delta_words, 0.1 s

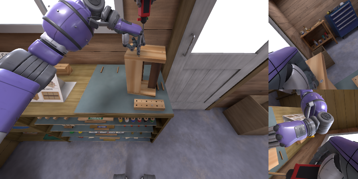R 43 40 492, -16 75 64, -97 -1 -23, 36, tips 9 19 124, 21 68 125, 4 70 124, -12 72 121. L 17 198 399, 28 96 1, -96 28 1, 0, tips 21 -44 80, 17 -47 124, 6 -43 75, -10 -41 66. Base. Head 1 49. Camera 501, 0 75 66, 100 0 0

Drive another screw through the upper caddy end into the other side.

R right 2 down 3 away 2 tipaway 0 close 15t504538488i500481494m500486494r500495499 L right 3 down 15 away 1 tipleft 1t501500500i498488503m500500500r500500500 B500500500
